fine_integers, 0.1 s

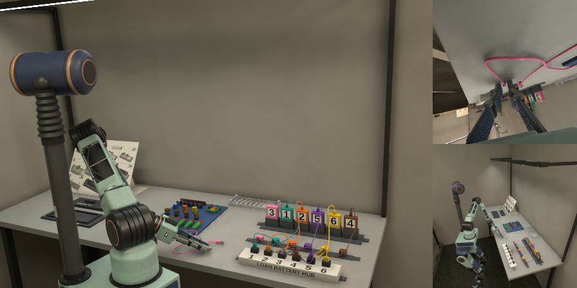R 420 101 871, 59 -60 -54, 72 70 0, 17. Base. Camera -632 -895 1644, 73 63 -26, 64 -77 -6
41977,10067,87128,8487,20020,-4620,1692,0,0,0

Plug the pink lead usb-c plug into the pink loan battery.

41881,10087,87076,8513,20066,-4589,1705,-3,1,1
